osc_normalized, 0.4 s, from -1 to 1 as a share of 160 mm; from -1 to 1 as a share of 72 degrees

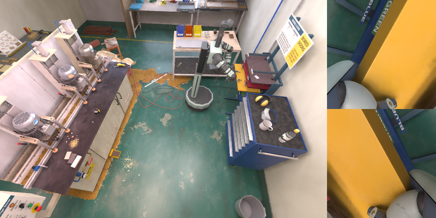R 539 -82 775, 97 17 17, 17 0 -99, 13, tips 13 30 102, 18 55 105, 4 55 104, -11 54 100. L 533 94 775, 97 -17 15, -16 -3 99, 12, tips 13 -28 103, 18 -53 105, 4 -53 104, -10 -52 101. Base. Camera -258 -1845 2351, -14 55 -82, 98 19 -4

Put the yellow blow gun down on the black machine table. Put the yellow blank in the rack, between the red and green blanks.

[0.000, 0.002, 0.000, 0.000, 0.000, 0.000, 1.00, 0.000, 0.000, 0.000, 0.000, 0.000, 0.000, 0.000, 0.000, 0.000, 0.000, 0.000, 0.000, 0.000, 0.000, 0.000, 0.000, 0.000, 0.000, 1.00, 0.000, 0.000, 0.000, 0.000, 0.000, 0.000, 0.000, 0.000, 0.000, 0.000, 0.000, 0.000, 0.112, 0.004, 0.001]
